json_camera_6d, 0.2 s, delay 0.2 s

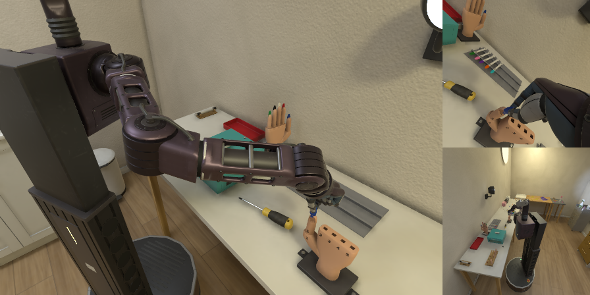R 216 138 582, 4 83 56, 78 -37 50, 0, tips 13 34 104, 14 45 106, 5 37 54, -8 36 48, -18 34 44. Base. Camera 644, -4 -83 -56
{"arm": {"position": [0.216, 0.138, 0.582], "rotation": [-0.620, -0.416, 0.665, 0.783, -0.374, 0.497], "gripper": 0.000, "thumb": [0.013, 0.034, 0.104], "index": [0.014, 0.045, 0.106], "middle": [0.005, 0.037, 0.054], "ring": [-0.008, 0.036, 0.048], "little": [-0.018, 0.034, 0.044]}, "base": [0.000, 0.000, 0.000]}

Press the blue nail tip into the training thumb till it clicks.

{"arm": {"position": [0.217, 0.137, 0.584], "rotation": [-0.621, -0.415, 0.665, 0.783, -0.374, 0.498], "gripper": 0.000, "thumb": [0.014, 0.043, 0.101], "index": [0.015, 0.037, 0.103], "middle": [0.005, 0.037, 0.054], "ring": [-0.008, 0.036, 0.048], "little": [-0.018, 0.034, 0.044]}, "base": [0.000, 0.000, 0.000]}
